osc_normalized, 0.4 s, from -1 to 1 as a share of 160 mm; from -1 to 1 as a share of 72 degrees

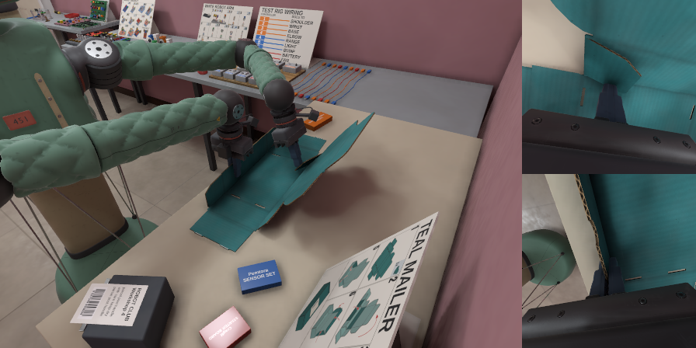R 618 335 38, -1 0 -100, 98 21 -1, 3. L 723 495 32, 36 -1 -93, 18 -98 8, 0. Base. Camera 1189 -94 586, -57 53 -62, 71 70 -6

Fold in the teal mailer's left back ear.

[0.000, 0.000, 0.000, 0.000, 0.000, 0.000, 1.00, 0.002, 0.000, -0.005, 0.000, 0.000, 0.000, 1.00, 0.000, 0.000, 0.000]
